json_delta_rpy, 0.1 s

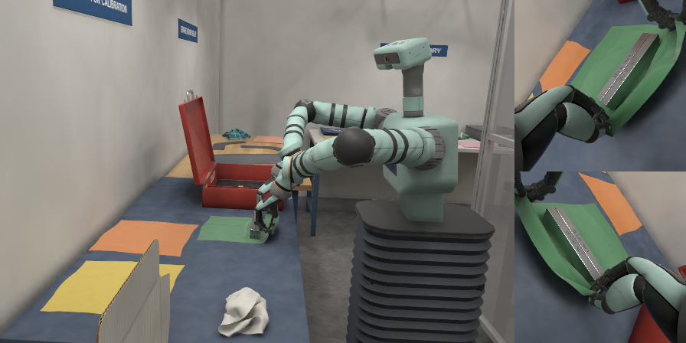R 485 9 44, -15 -4 -99, 96 21 -16, 0, tips 13 34 104, 18 47 105, 3 46 105. L 482 190 43, -16 3 -99, -97 17 16, 0, tips 13 -36 103, 17 -47 104, 4 -46 104. Base. Camera 457 1514 528, 5 -97 -23, -100 -6 4

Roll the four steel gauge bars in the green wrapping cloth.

{"right": {"position": {"x": 4.5, "y": 0.8, "z": 2.6}, "rotation": {"roll": -0.5, "pitch": 2.2, "yaw": -0.2}, "thumb": {"thumb_x": 0.1, "thumb_y": 1.5, "thumb_z": -0.5}}, "left": {"position": {"x": 4.1, "y": -0.4, "z": 1.8}, "rotation": {"roll": 0.5, "pitch": 2.1, "yaw": 0.2}, "grip": 0.01}}
